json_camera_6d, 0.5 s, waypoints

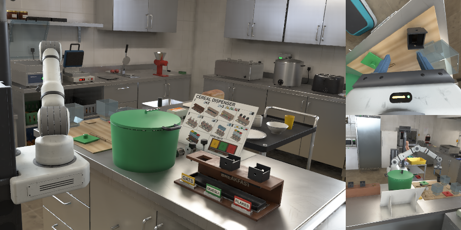R -644 -27 2014, 16 94 30, -31 -24 92, 74. Base. Camera 641, 5 -97 -25
{"arm": {"position": [-0.644, -0.027, 2.014], "rotation": [-0.937, 0.239, -0.254, -0.311, -0.244, 0.919], "gripper": 0.074}, "base": [0.000, 0.000, 0.000]}

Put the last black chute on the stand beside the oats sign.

{"arm": {"position": [-0.685, -0.016, 2.051], "rotation": [-0.944, 0.229, -0.235, -0.291, -0.253, 0.923], "gripper": 0.074}, "base": [0.000, 0.000, 0.000]}
